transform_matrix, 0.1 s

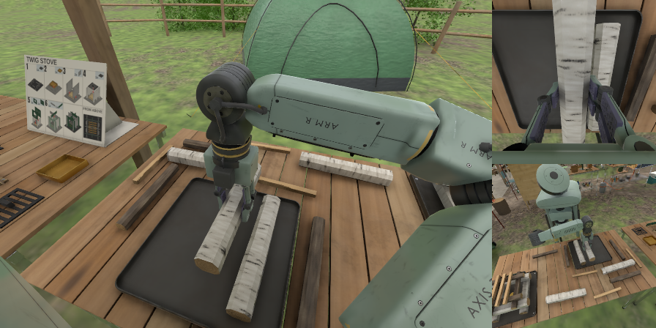R 466 204 104, 0 -1 -100, 19 -98 1, 44. Base. Camera 230 42 459, 67 38 -64, 49 -87 0
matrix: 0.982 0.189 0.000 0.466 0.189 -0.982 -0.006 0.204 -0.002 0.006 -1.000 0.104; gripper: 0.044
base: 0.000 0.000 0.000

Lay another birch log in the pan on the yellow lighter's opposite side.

matrix: 0.982 0.191 -0.002 0.443 0.191 -0.982 0.002 0.249 -0.002 -0.002 -1.000 0.098; gripper: 0.035
